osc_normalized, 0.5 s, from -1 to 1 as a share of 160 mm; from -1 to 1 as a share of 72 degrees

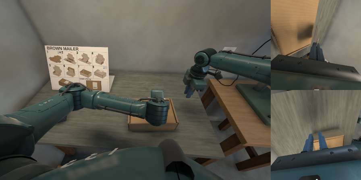R 557 -138 156, 0 0 -100, -96 -28 0, 18. L 459 9 178, 78 0 -63, 62 17 76, 0. Base. Head 15 46. Camera 107 21 589, 67 18 -72, 26 -96 0

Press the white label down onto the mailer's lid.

[-0.089, 0.506, -0.069, 0.000, 0.000, 0.000, 0.67, -0.174, -0.043, -0.294, 0.000, 0.000, 0.000, 1.00, 0.000, 0.000, 0.000, 0.000, 0.000]
